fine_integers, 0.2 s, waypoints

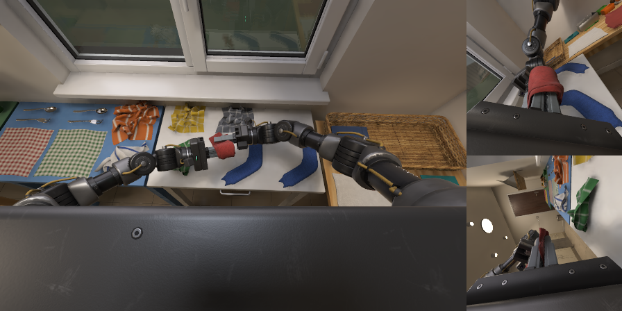R 484 63 967, -10 99 -6, 8 -6 -100, 4. L 430 29 990, 23 -97 -10, -58 -6 -81, 4. Base. Head 0 64. Camera 112 0 1604, 43 0 -90, 0 -100 0
48421,6264,96722,-16292,-1410,220,432,43039,2854,99049,8891,-19605,19146,365,0,0,0,12,11206

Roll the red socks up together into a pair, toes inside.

48583,6259,96791,-16253,-1735,-153,503,42846,2957,98743,9197,-19447,18980,473,0,0,4,8,11206
